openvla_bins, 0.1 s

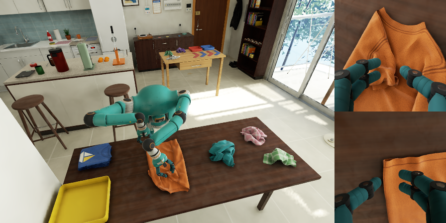R -150 229 1241, 13 80 59, 97 -22 9, 27, tips 0 -23 145, 12 21 147, -12 21 146. L 7 370 1033, 46 79 40, -78 58 -25, 30, tips 0 24 145, 12 -23 147, -12 -23 147. Base. Camera 959, -5 -82 -58

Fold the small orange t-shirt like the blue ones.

128 128 128 128 128 128 56 128 128 128 128 128 128 128 128 128 128 128 128 126 126 126 61 128 128 128 128 128 128 128 128 128 128 128 128
